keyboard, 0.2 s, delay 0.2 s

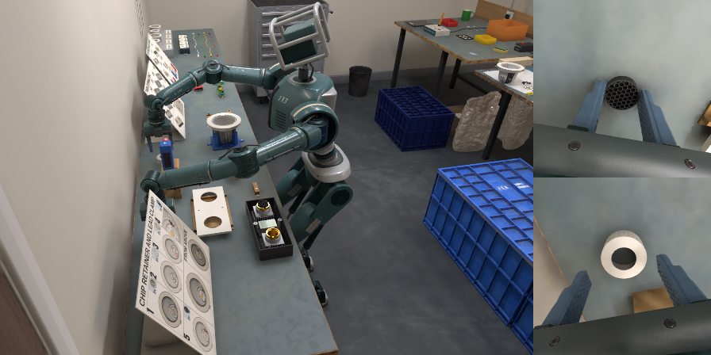R -456 892 1507, 0 100 0, 98 0 21, 76. L -363 952 1045, 1 100 0, 98 -1 21, 38. Base. Camera 971, 0 57 82, 100 0 0

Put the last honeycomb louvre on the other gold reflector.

L> d6 r13 w2 q1 x7
